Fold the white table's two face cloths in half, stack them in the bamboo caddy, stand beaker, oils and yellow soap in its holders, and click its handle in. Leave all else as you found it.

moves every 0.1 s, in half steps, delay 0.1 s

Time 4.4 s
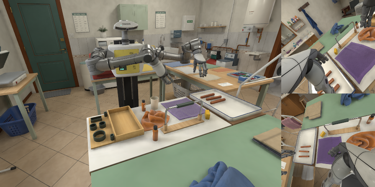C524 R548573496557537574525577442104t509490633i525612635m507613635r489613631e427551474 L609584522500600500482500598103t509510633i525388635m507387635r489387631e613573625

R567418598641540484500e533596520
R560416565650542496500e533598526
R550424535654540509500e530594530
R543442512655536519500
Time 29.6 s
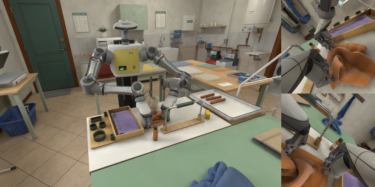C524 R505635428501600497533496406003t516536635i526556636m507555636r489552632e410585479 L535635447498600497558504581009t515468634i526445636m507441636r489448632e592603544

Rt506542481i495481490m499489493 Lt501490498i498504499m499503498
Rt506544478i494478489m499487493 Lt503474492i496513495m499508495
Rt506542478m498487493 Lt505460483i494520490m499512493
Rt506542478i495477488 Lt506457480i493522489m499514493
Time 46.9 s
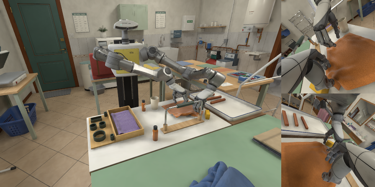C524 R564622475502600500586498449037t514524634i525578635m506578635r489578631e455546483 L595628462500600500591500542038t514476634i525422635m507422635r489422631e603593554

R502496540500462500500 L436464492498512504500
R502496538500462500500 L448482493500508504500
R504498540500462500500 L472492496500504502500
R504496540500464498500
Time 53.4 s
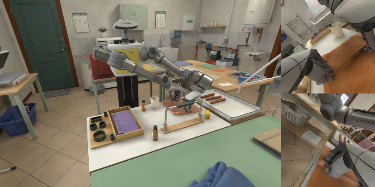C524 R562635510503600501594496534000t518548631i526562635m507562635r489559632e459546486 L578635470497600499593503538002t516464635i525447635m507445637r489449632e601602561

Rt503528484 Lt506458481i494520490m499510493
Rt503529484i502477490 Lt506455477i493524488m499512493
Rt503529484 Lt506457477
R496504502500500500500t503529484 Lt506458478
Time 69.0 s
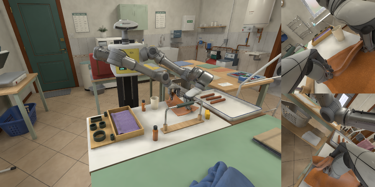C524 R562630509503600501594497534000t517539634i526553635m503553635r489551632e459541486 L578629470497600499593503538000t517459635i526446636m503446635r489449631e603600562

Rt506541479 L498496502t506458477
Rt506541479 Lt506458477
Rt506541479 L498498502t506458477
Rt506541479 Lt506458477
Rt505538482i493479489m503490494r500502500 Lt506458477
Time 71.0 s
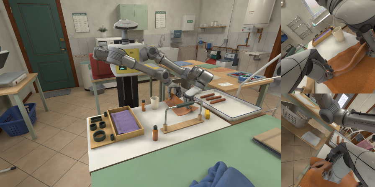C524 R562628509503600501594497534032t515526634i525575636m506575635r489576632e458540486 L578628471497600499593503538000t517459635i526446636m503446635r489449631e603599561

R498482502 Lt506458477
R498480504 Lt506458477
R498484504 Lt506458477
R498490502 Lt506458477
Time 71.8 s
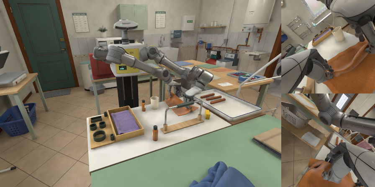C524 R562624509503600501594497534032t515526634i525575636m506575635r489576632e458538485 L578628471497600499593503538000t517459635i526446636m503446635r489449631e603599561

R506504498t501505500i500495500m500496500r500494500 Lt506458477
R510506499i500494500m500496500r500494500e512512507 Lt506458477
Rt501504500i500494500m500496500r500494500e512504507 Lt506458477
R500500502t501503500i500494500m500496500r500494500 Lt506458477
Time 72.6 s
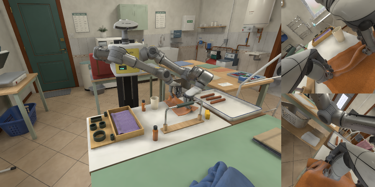C524 R564625508503600501594497534012t516535634i525562636m506566635r489562632e460538486 L578628471497600499593503538000t517459635i526446636m503446635r489449631e603599562

Rt501504500i500495500m500495500r500494499 Lt506458477
Rt501504500i500496500m500495500r500494499 Lt506458477
Rt501504500i500495500m500495500r500494500 Lt506458477
R496496502t501505500i500494499m500495500 Lt506458477
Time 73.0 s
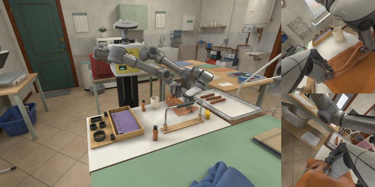C524 R564625508503600501594497534005t516537635i525557636m506560635r489555631e460538486 L578628471497600499593503538000t517459635i526446636m503446635r489449631e603599562

Rt501506500m500495500 Lt506458477
Rm500494499 Lt506458477
R498498504t501504499m500494499 Lt506458477
Rt502519494i497489496m500495497 Lt506458477
Rt504534486i494481492m499491495 Lt506458477
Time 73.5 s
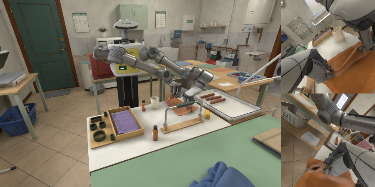C524 R564625508503600501594497534002t516537636i526555636m507555637r489552632e460538486 L578628471497600499593503538000t517459635i526446636m503446635r489449631e603599561

Rt507546476i492475487m499487492 Lt506458477
Rt506545477 Lt506458477
Rt506545477 Lt506458477
Rt506544477 Lt506458477
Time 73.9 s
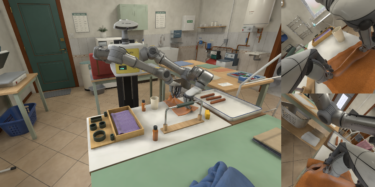C524 R564625508503600501594497534000t517539635i526554636m510555636r489552632e460538486 L578628471497600499593503538000t517459635i526446636m503446635r489449631e603599562

R498488502t506544477 L498486502t506458477
R498464502t506544477 L498460502t506458477
R496436502t506544477 L498430502t506458477
R496412504t506544477 L498406502t506458477
R496398504t506544477e488450501 L496390502t506458477
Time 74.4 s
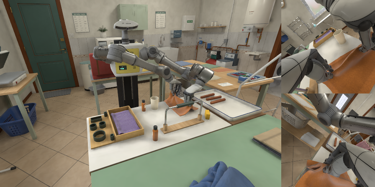C524 R564619508503600501594497534000t517540635i526554636m509556636r489552632e458534486 L578621471497600499592503538000t517459635i526446636m503446635r489449631e604596560

R498394504t506544477e488450503 L498384502t506458477
R496392502t506544477e486454503 L498384500t506458477
R494394502t506544477e486454505 L496386500t506458477
R476408493t506544477e472462496 L476400491t506458477
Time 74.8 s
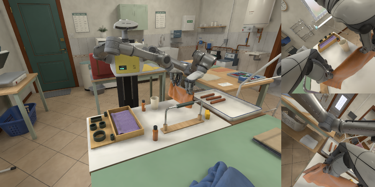C524 R564597508504600501594496534000t517540635i526554636m509556636r489552632e455523486 L578598471497600499593503538000t517459635i526446636m503446635r489449631e607585556

R447434475t506544477e445476481 L445428473t506458477
R418462459t506544477e424488470 L414462457500502500500t506458477
R405484451t506544477e412498467 L399486448t506458477
R401498448t506544477e410506469 L397496448t506458477
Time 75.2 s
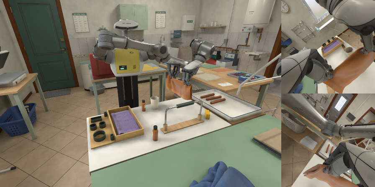C524 R554583504504600500594496534000t517540635i526554636m509556636r489552632e443515484 L568583466497600499593503537000t517459635i526446636m503446635r489449631e605578545

R401502450t506544477e407508473 L399498450t506458477
R401500450t506544477e407512477 L399498450t506458477
R399500450t506544477e405518481 L397498450498502500500t506458477
R399502450t506544477e407522485 L397498448t506458477
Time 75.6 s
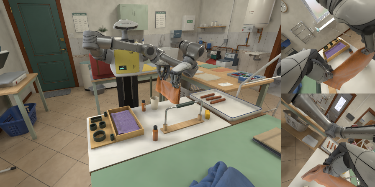C524 R534582493504600501594496534000t517540635i526554636m509556636r489552632e423515478 L547582454497600500593503537000t517459635i526446636m503446635r489449631e595579531

R399502448t506544477e406520491 L397498448t506458477
R401500448t506544477e410522495 L397498448t506458477
R401500450t506544477e412526499 L399498450498502502500t506458477
R401502450t506544477e414522505 L399498450t506458477
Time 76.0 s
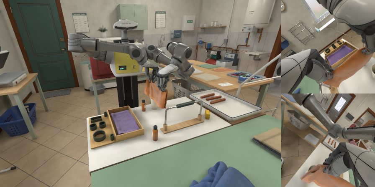C524 R514582482504600501594496534000t517540635i526554636m509556636r489552632e403518476 L526582443498600500593502536000t517459635i526446636m503446635r489449631e582577518

R401504450t506544477e415524509 L397500450t506458477
R410516455t506544477e429530508 L405516453498500500500t506458477
R424544464t506544477e446538505 L424544464t506458477
R441572473t506544477e460544502 L443572475t506458477
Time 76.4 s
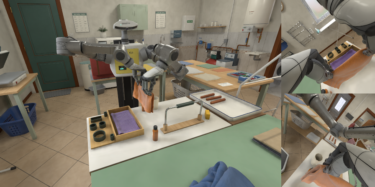C524 R494584472504600501594496534000t517540635i526554636m509556636r489552632e385523478 L505583433497600500594503535000t517459635i526446636m503446635r489449631e567575507

R453588481t506544477 L457590484t506458477
R455590485t506544477 L457592486t506458477
R449580483t506544477 L451582483t506458477
R439568481t506544477 L439570481t506458477
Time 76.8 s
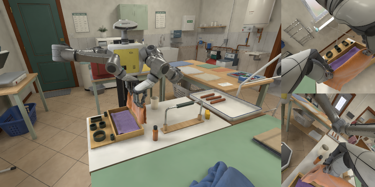C524 R483600467504600501594496534000t517540635i526554636m509556636r489552632e376532479 L494600428497600500594503535000t517459635i526446636m503446635r489449631e559582505

R431558478t506544477e461536512 L433558478t506458477
R429550476t506544477e463526514 L431550476t506458477
R433544478t506544477 L435544478t506458477
R439540479t506544477 L439542481t506458477
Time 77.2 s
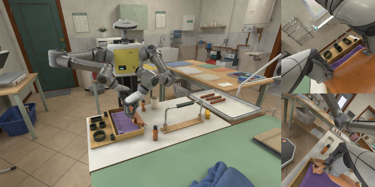C524 R469614462504600501594496534000t517540635i526554636m509556636r489552632e367539482 L481613423497600500594503535000t517459635i526446636m503446635r489449631e547586503

R445536481t506544477 L445536481t506458477
R453532483t506544477 L451532483t506458477
R461528488t506544477 L463528488t506458477
R476520493t506544477 L476520495t506458477
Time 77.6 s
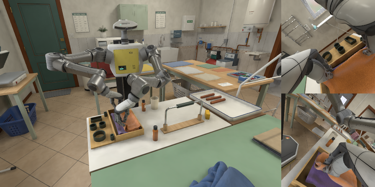C524 R457622458504600501594496534000t517540635i526554636m509556636r489552632e360545486 L469622418497600500594503535000t517459635i526446636m503446635r489449631e535586501

R490508497500500502500t506544477 L490508497t506458477
Rt506544477 Lt506458477
Rt506544477 Lt506458477
Rt506544477 Lt506458477
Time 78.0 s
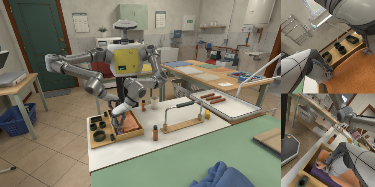C524 R453625456503600501594497534000t517540635i526554636m509556636r489552632e358546486 L465625417497600499594503535000t517459635i526446636m503446635r489449631e531586500

Rt506544477 Lt506458477
Rt506544477 Lt506458477
R504498502t506544477 L504496504t506458477
R506498502t506544477 Lt506458477
Rt506544477 Lt506458477
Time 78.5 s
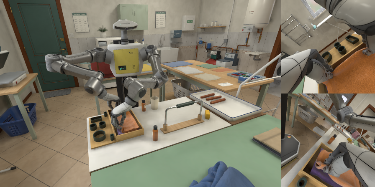C524 R454625456503600501594497534000t517540635i526554636m509556636r489552632e359546486 L465625417497600499594503535000t517459635i526446636m503446635r489449631e532586500

Rt506544477 L502498504t506458477
R502498502t506544477 Lt506458477
Rt506544477 Lt506458477
Rt506544477 Lt506458477
Rt504534484i495484493m497494496r500507501 Lt504465482i494519490m502508495r500497500
Rt498501498i500513502m499516501r500521503 Lt501486493i498503498m503497499r500490501
Rt494468500i499541502m498539501r500540502 Lt499507499i499487500m503487501r500481500
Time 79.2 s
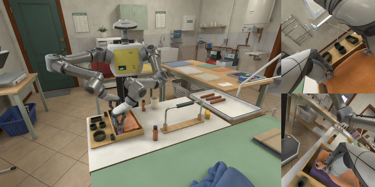C524 R454625456503600501594497534000t517540635i529553635m508557636r489555632e359546486 L465625417497600499594503535000t517458635i526445636m504445635r489448631e532586500

Rt493458499i496550500m499541500r500539499 Lt498513500i500484500m502486501r500485500
Rt494461498i497534497m498528498 Lt498515501i499484499m502484501r500491499
Rt497483498i498514497m499513498r500512498 Lt498509501i499491499m501492500r500495500
Rt499496499m499504499r500507499 Lt500502500i499498500m500497500
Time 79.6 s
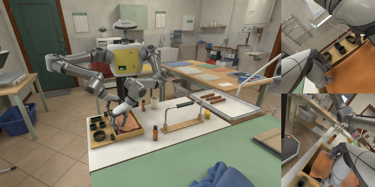C524 R454625456503600501594497534082t511501634i525600636m507599636r489597632e359546486 L465625417497600499594503535026t515470634i525428635m507428635r489431631e532586500

Ri500501500m500502500r500504499 Lr500497500
hold
Li500501500m500501500
hold
R502496502 L502496502
R502478502 L502478502
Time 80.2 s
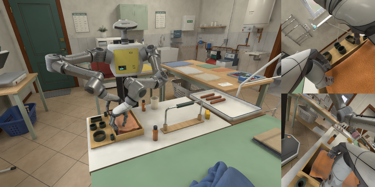C524 R454625456503600501594497534085t510500634i525602635m507602635r489602631e359546486 L465625417497600499594503535026t515471634i524428636m507428635r489427631e532586500

R502454502e502474500 L504452504
R514430509 L525438517500498500500
R531418518500502500500 L556438535500494500500
R558432529500512500500 L585452549500492500500
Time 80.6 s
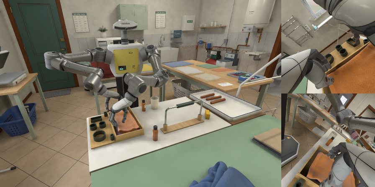C524 R455617456503600501594497534085t510500634i525602635m507602635r489602631e359541487 L467617418497600499593503535026t515470634i524428636m507428635r489427631e535584500

R582458539500526502500e537458484 L599466556502490500500
R596482545500534502500 L603478560502490500500
R601492548500534502500 L601480560502490500500
R603498552500530500500 L599482560502490498500
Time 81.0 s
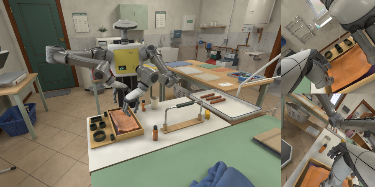C524 R470607463502600500598498519085t510500634i525602635m507602635r489602631e365532484 L486609428497600498591503542026t515470634i524428636m507428635r489427631e554589507

R603500552500530500500 L601480558504488498500
R603500554498530500500 L601480558504488498500
R605500554498530498500 L601480560502490500500
R605502552498532498500 L601482560502490500500
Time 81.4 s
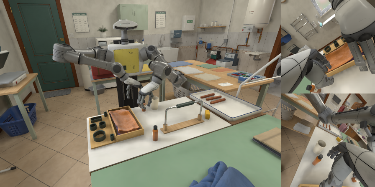C524 R491607473500600500600500497085t510500634i525602635m507602635r489602631e381532477 L506605440498600498587502549026t515470634i524428636m507428635r489427631e572593517

R605502550500532500500 L601482558502490498500
R597504548500532500500 L599480558502490498500
R590506543498530500500 L599480560502490498500
R564518532498520500500e578534496 L599480560502488498500e558496567
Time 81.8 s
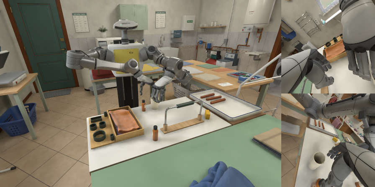C524 R512607483500600501597501475085t510500634i525602635m507602635r489602631e402542472 L527601451499600498583502555026t515470634i524428636m507428635r489427631e587593531

R537528518e548532499 L599480560502488500500
R512526509498502498500e516526501 L599482558504490500500
Re506516498 L597480558504490498500
R498502502 L597480558502490498500
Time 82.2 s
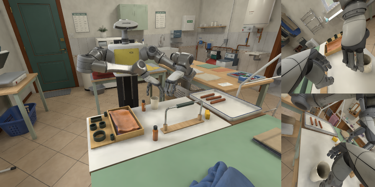C524 R522612488499600500594500466085t510500634i525602635m507602635r489602631e413547472 L548597463499600499579502562026t515470634i524428636m507428635r489427631e600592546

L599480558502488498500
L597482558502488498500
L593480555502490498500
L576482546502492498500e523486555
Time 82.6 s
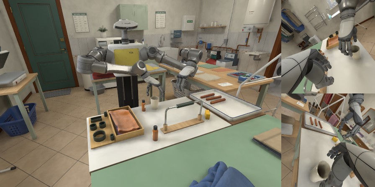C524 R522612488500600499594500466085t510500634i525602635m507602635r489602631e413548472 L568594475500600499573501568026t515470634i524428636m507428635r489427631e609587562

L558486535502494498500
L533492522
hold
L500498502
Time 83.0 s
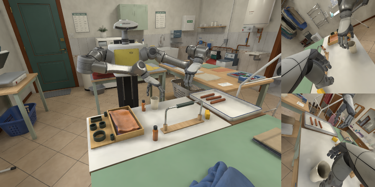C524 R522612488500600499594500466085t510500634i525602635m507602635r489602631e413548472 L581591482500600500570500571026t515470634i524428636m507428635r489427631e613585572

L498498500500500500500
L498498502
hold
R496498502
R494498502 L494498502
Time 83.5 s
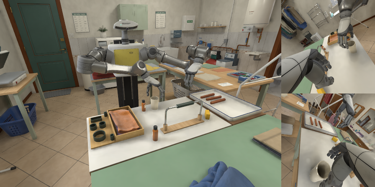C524 R522612488500600499594500466085t510500634i525602635m507602635r489602631e413548472 L581591482500600500570500571026t515470634i524428636m507428635r489427631e613585572

hold
hold
hold
R498518502502500500500t501503500i500498500m500498500r500498500
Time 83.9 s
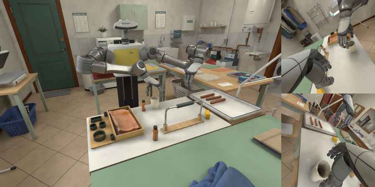C524 R522612488500600499594500466085t510500634i525602635m507602635r489602631e412548472 L581591482500600500570500571026t515470634i524428636m507428635r489427631e613585572

R500540502t501506500i500495500m500495500r500495500
R498548500r500495500
R498542502t501506500i500495500m500495500r500495500
R498524502t501505500i500495500m500495500r500495500
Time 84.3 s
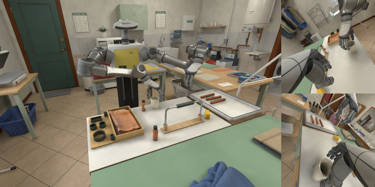C524 R522619487500600500594500466076t511505634i525598635m507598635r489598631e413554472 L581591482500600500570500571026t515470634i524428636m507428635r489427631e613585572

Rt501505500i500495500m500495500r500495500
R498498502t501505500i500495500m500495500r500495500
Rt501505500i500495500m500495500r500495500
Rt501505500i500495500m500495500r500495500
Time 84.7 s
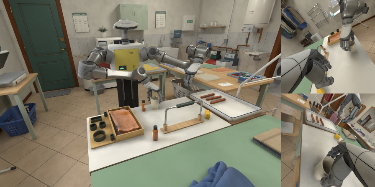C524 R522622487500600500594500466065t512511634i525592635m506592635r489592631e413557472 L581591482500600500570500571026t515470634i524428636m507428635r489427631e613585572

Rt501504501i500495500m500495500r500495500
Rt500499500i500495500m500495500r500495500
Ri500495500m500495500r500495500
Rt500504500i500499500m500499500r500496500
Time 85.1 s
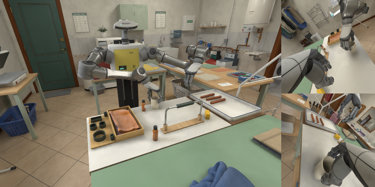C524 R522622487500600500594500466056t513514634i525586636m506587636r489586631e413557472 L581591482500600500570500571026t515470634i524428636m507428635r489427631e613585572

Rt501515499i500497500m500499500
Rt502523497i499493499m500498499
Rt501521497i499490499m500495499
Rt501520497i499487498m500491498r500498500
